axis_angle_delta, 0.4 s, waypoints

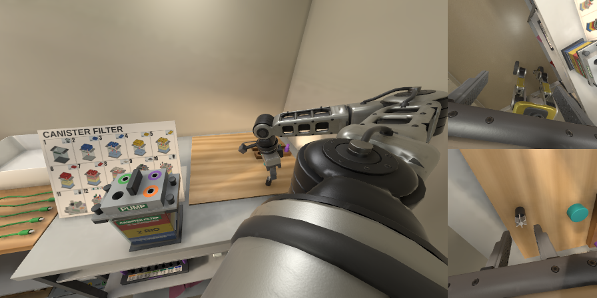R 177 -501 83, -23 -18 -96, 63 -78 0, 39. L 362 178 417, 0 0 -100, 0 -100 0, 110. Base. Head -54 38. Camera 91 -70 506, 46 -64 -61, -81 -59 0

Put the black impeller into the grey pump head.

right position: 0.2 0.2 -2.5; rotation: -0.05 -0.14 -0.99 1.4
left position: 0.0 0.0 0.0
base: 0.0 0.0 0.0
head: 0.1 0.0
